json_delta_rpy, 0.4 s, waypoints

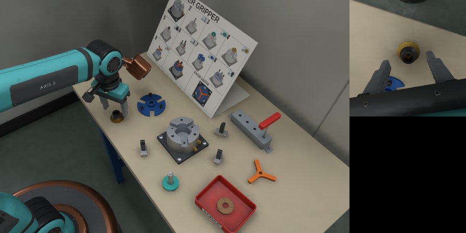R 430 164 51, 0 -1 -100, -63 77 -1, 65. Camera 324 -507 840, 27 55 -79, 90 -44 0

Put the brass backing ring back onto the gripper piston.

{"arm": {"position": {"x": -0.8, "y": 1.2, "z": -37.6}, "rotation": {"roll": 0.3, "pitch": 0.0, "yaw": -0.1}}}
